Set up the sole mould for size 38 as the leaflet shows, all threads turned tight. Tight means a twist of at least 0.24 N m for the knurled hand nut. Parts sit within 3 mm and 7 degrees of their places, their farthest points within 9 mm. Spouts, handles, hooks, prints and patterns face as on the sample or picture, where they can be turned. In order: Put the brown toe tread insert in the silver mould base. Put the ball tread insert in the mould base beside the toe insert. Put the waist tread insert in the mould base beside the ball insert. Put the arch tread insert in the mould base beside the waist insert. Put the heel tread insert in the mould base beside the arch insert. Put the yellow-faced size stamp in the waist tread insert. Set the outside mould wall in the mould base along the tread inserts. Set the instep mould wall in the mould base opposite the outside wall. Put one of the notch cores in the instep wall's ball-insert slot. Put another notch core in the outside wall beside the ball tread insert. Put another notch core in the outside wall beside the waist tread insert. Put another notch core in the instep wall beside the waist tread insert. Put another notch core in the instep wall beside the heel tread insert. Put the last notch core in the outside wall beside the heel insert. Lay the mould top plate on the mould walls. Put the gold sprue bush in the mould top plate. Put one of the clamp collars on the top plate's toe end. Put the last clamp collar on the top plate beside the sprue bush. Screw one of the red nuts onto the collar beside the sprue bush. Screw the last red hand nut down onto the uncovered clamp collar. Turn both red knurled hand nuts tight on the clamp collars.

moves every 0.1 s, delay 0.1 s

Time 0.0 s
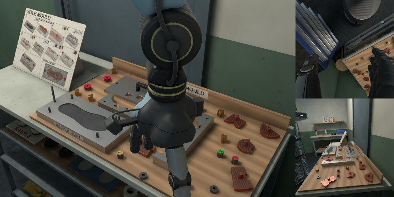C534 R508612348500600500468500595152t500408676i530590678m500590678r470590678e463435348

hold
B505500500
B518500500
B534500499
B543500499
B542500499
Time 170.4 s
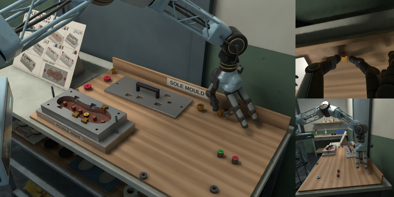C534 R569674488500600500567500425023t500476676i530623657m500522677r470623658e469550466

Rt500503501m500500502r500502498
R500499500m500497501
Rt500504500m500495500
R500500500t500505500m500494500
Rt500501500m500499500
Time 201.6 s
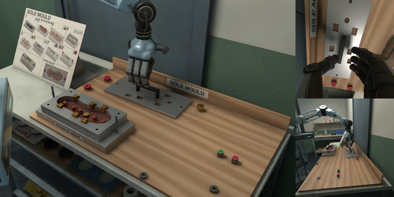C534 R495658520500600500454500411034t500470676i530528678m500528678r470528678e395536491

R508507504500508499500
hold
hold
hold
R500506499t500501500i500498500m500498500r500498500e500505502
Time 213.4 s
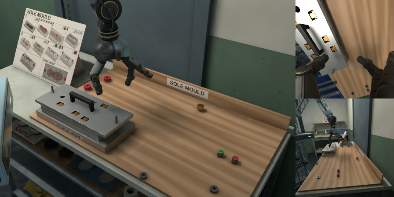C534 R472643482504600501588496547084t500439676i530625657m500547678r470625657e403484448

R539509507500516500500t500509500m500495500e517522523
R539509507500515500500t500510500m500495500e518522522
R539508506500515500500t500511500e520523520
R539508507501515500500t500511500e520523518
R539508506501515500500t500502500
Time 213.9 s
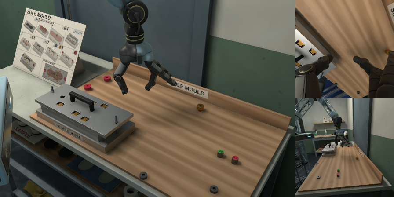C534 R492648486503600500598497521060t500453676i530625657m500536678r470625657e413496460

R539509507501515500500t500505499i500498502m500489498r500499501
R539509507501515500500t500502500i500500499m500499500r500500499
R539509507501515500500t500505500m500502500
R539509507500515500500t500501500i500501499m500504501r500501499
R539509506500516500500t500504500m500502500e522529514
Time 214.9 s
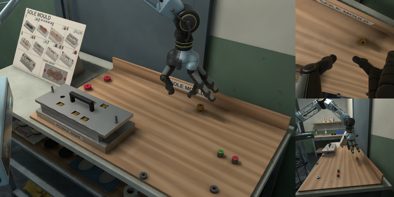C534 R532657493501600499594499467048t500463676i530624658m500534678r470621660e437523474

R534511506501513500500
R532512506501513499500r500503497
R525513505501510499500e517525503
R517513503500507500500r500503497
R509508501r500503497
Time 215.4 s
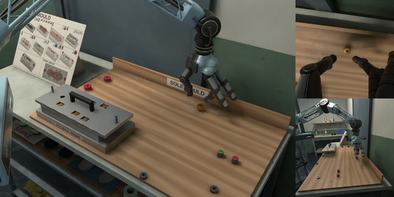C534 R548663496500600500584500446048t500463676i530625657m500534678r470619662e449538475

Rr500506495
R500499500501500499500r500507494
Rr500505496
Rr500503497
R500501500t500502500m500499500
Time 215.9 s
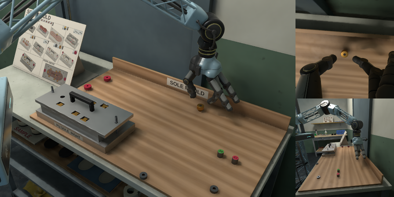C534 R551665497500600500582500443048t500463676i530625657m500534678r470623658e451541475

R500506499t500505500m500495500
R500513499
R500518499t500505500m500495500
R499518500i500499501m500496499r500499501
R499513500t500508498i500494505m500489497r500494505
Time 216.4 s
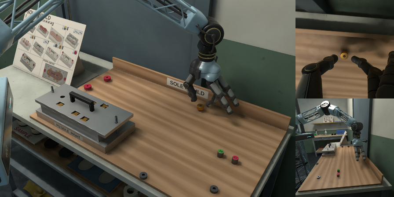C534 R551668496500600500583500443040t500467676i530625657m500530678r470625657e452543476

R500508499t500501500i500500499m500499500r500501500
R501504499i500502498m500502501
Rm500505502
R500500500i500502499
hold
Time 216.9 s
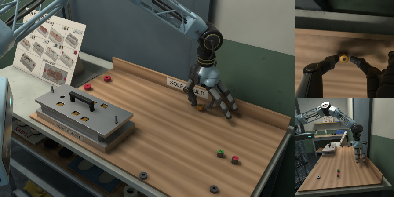C534 R551674496500600500583500444032t500471675i530624657m500526677r470624657e453545476

Rt500501500m500498500
R500499500t500504500m500495500
Rm500495500
Rt500504500m500495500
Rt500504500m500495500
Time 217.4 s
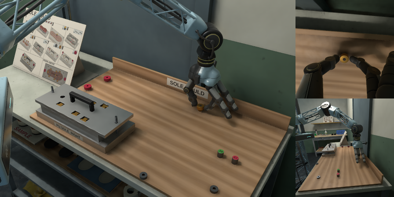C534 R551674496500600500583500443028t500473676i530625657m500524678r470625657e453545476

Rt500499500m500495500
Rt500504499i500499501m500493498r500499501
Rt500513495i500496504m500480491r500495505
Rt500523491i500492507m500469485r500493506
Rt500524490i500491507m500467483r500493506
Ri500492507r500492506
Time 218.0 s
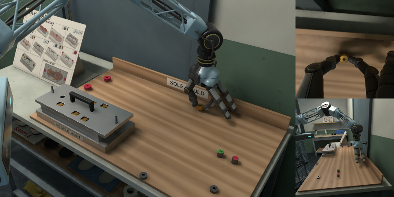C534 R551674496500600500583500444021t500475675i530621660m500520677r470621660e453545476

Ri500492506r500492506
Ri500492505r500492506
Ri500492505r500492505
R499491499i500494504r500492505
R497482499i500493504r500494504
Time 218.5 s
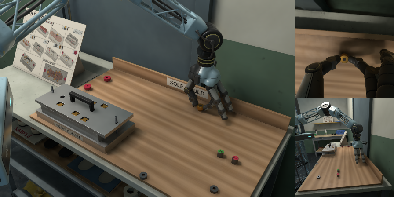C534 R551674496500600500583500444021t500476675i530607670m500520677r470609669e453545476

R485475499500499500500r500494504e483480502
R470474499500497500500
R454478500500495500500i500497501r500499500
R446483499500494500500i500497501
R441489498499493500500i500497501r500501499e457466502
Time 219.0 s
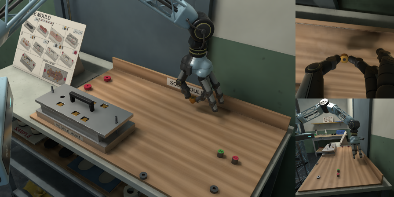C534 R540663496501600501585500447021t500476675i530600674m500520677r470601674e442533476

R439491498499493501500i500496502r500497501e456469501
R437491498499493501500e456470498
R437491498499493501500r500496502e457469494
R437491498499493501500r500496502e458471492
R438491498499493501500e459472491
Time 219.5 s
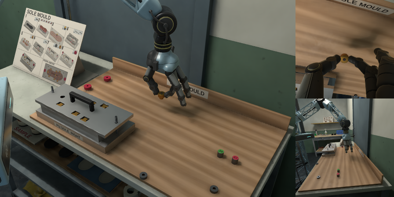C534 R509658495501600501590500457021t500476675i530595676m500520677r470598675e420515475

R439491498500494500500e459474489
R439491498500494500500
R438491498499493501500
R438491499499493501500
R438491499499493501500e461479482
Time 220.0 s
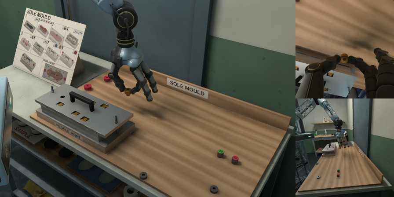C534 R477654494501600501595499468021t500476675i530595677m500520677r470595676e400501468

R438491498500493501500e461480481
R439491498500493501500
R439492498500493501500
R440493498499493500500
R441494498499494500500e465487479
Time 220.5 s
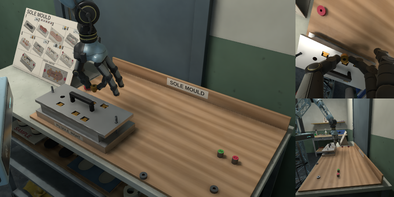C534 R445649493501600501598500480021t500476675i530595677m500520677r470595676e381490457

R444499498499494501500e469492483
R451505498500495501500e476496489
R467512499500496501500
R482514499
R494510500
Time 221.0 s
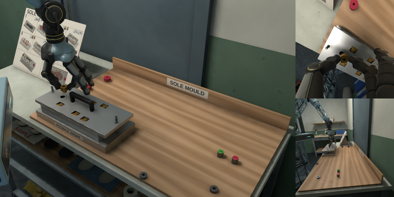C534 R420649493501600501599499489021t500476675i530595677m500520677r470595676e366487450

hold
R499500499
hold
hold
R500500500499500498500
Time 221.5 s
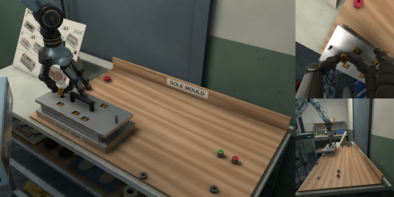C534 R417653493500600500599500490021t500476675i530595677m500520677r470595676e367488451

R500501501499500497500
R499503501499500497500
R500503500
R501503499
R501503500
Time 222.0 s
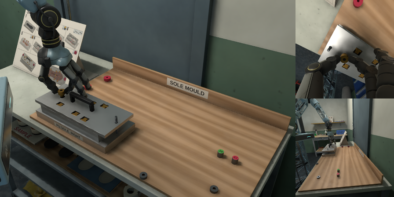C534 R417654493503600499599496490021t500476675i530595677m500520677r470595676e363489452

R501503500
R500503500
R500505499
R500507500
R500506500
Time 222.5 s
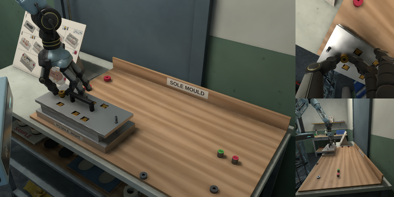C534 R417656493504600499599496490020t500476675i530595677m500520677r470595676e364490454

hold
hold
Rt500517494m500474489
R500502500t500506498m500491497
Rt500499500m500500501
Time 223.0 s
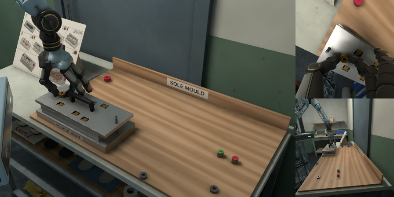C534 R417657493503600499599497490021t500476675i530595677m500520677r470595676e365491455

Rm500500499
Rt500498500m500500499
R500500499
R500496499t500496501m500501500
R500491499t500495501m500502500
R500487500
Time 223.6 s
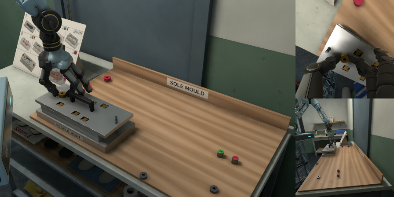C534 R417657493503600499599497490026t500474675i530595677m500523678r470595676e365491454

R500487500t500498500i500510495m500503500r500510495
R500492500i500517491m500503500r500517491
Ri500521487r500521487
Rt500500501i500518487r500517488
R500500500r500510492
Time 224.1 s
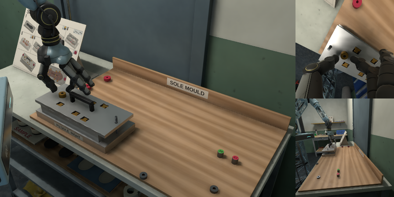C534 R417652493503600499599496490033t500471675i530611668m500527678r470612668e363488451

Ri500509493m500499500r500509492
R500499500t500504500m500495500
R500499500500500501500t500505500
Rt500505500m500495500
R501500499t500505500m500495500
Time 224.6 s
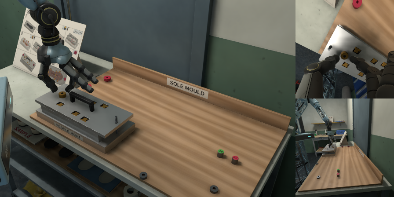C534 R417652493503600499599497490028t500473676i530624657m500524678r470622660e364488451

R501501499501500501500t500505500m500495500
Rt500505500m500495500
Rt500505500m500495500
R500499500500500501500t500505500m500495500
Rt500505500m500495500
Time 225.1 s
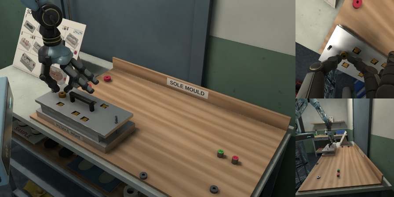C534 R418652493502600500599498490015t500479676i530625657m500517678r470622660e365487451

R501500500501500501500t500505500m500495500
R501502499t500505500m500495500
R500504499t500505500m500495500
R500507499t500505500m500496500
R500509500t500502499m500496498
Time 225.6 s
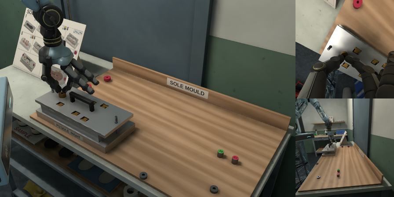C534 R418653493501600501599500490001t500486676i530625657m500510678r470622660e367487451

R500508500t500506497i500497502m500491496r500501499
R500508500t500508497i500496504m500491497r500499501
R500508500t500508497i500494505m500491497r500498502
Rt500509497i500492506m500490497r500498501
Ri500495504m500489496r500498502
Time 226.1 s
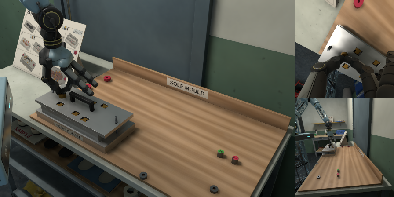C534 R417654493500600501599500490000t500487676i530622660m500506676r470620661e368488452

Rt500510496i500495504m500488496r500498502
R501507500t500511496i500495503m500487495r500495504
R501503500i500496503m500486494r500498502
R501499500t500512495i500497502e495501500
R501498500t500513494i500497502m500485493r500502498
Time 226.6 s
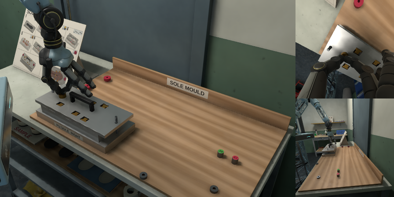C534 R417654493500600501599500490000t500487676i530612667m500505676r470614666e368488452

Rt500514494m500483492r500501499
Ri500496502
Rt500515494m500481491r500502498
Rt500515493i500497502r500504497
Rt500510497i500500501m500486494r500505496
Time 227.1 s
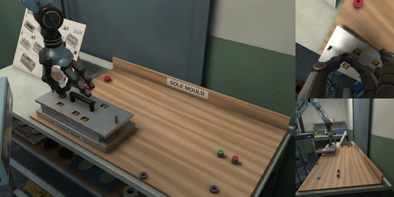C534 R418654493500600501599500490000t500488676i530607670m500505676r470611668e367488452

Rt500487506i500506497m500512505r500509493
Rt500454509i500512491m500543509r500509493
Rt500434504i500515488m500573504r500508494
Rt500435496i500511491m500565503
Rt500460493i500508494m500545493r500505495
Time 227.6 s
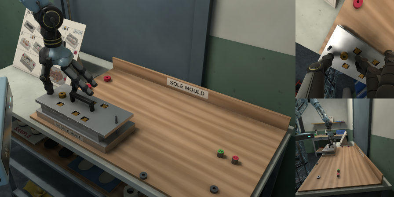C534 R418654493501600501599499490093t500441685i530620661m500557686r470619662e367488452

Rt500477492m500524493r500505495
Rt500487495
Rt500493497m500505498
R501494499t500500498m500498499
R502484497t500506499m500493500
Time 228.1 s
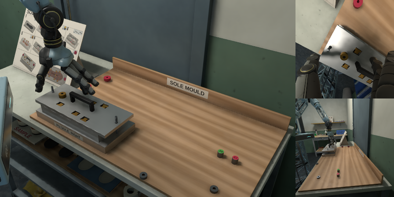C534 R418654493501600501599500490152t500409677i530623658m500590678r470624657e367488452

R509476490500501500500t500508499m500491500
R518474480500502500500t500509500m500490500
R527480470500504500500t500510500m500490500
R533490465499504501500t500508500m500490500e520489487
R537499461499504500500t500507499m500490499e524494496
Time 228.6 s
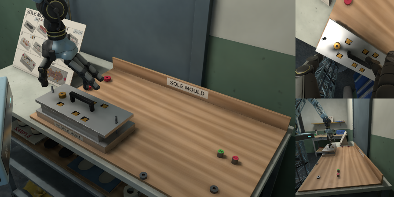C534 R424643485501600501599500487132t500421676i530623659m500576679r470624657e370481442

R538505460499505500500t500506499m500489499e528497500
R538507459500505500500t500506500m500489500e532498501
R538508459500505500500t500507500m500489500
R539508460500505499500t500508500m500489500
R538508459499505499500t500509500m500489500
